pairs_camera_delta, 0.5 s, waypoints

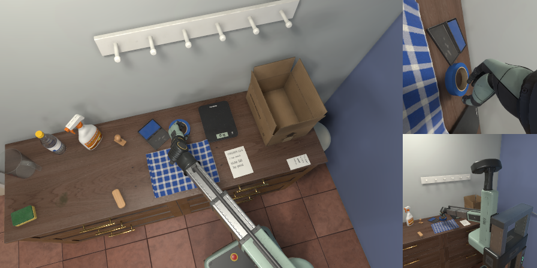R -91 -6 1438, 45 -9 89, -67 -68 28, 34, tips 15 22 124, 21 71 125, 4 72 125, -13 72 122. Camera 2218, 0 -38 -93

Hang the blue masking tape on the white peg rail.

position x=+3 y=+16 z=+49 rotation rx=+0.1 ry=+0.0 rz=+0.1 grip=+1 thumb thumb_x=+0 thumb_y=+0 thumb_z=+0 index index_x=+0 index_y=+0 index_z=+0 middle middle_x=+0 middle_y=+1 middle_z=+0 ring ring_x=+0 ring_y=+1 ring_z=+0
